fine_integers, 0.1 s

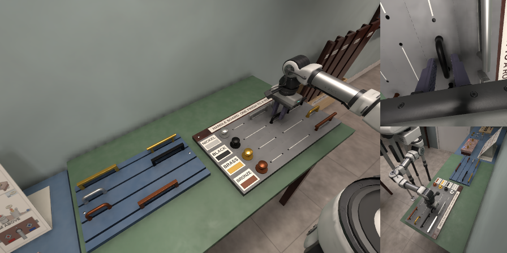R 636 -396 54, 2 0 -100, 100 1 2, 27. Base. Camera 310 203 613, 63 -32 -71, -53 -85 -8
63617,-39554,5353,22033,22212,255,2663,0,0,0

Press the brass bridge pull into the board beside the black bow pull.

63609,-39552,5799,22020,22200,266,2663,-2,-4,-2
